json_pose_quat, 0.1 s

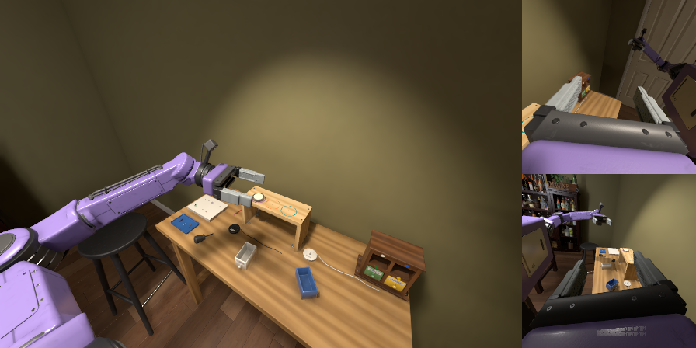R 383 -293 1271, 21 98 -3, 93 -19 30, 84. L 456 226 1267, 17 -98 -12, -98 -17 0, 94. Base. Camera 131 41 1520, 78 40 -49, 45 -89 0
{"right": {"position": [0.383, -0.293, 1.271], "rotation": [0.350, -0.483, -0.530, -0.603], "gripper": 0.084}, "left": {"position": [0.456, 0.226, 1.267], "rotation": [0.427, 0.573, -0.480, 0.509], "gripper": 0.094}, "base": [0.000, 0.000, 0.000]}

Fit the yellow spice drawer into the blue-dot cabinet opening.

{"right": {"position": [0.442, -0.257, 1.265], "rotation": [0.372, -0.557, -0.414, -0.616], "gripper": 0.077}}
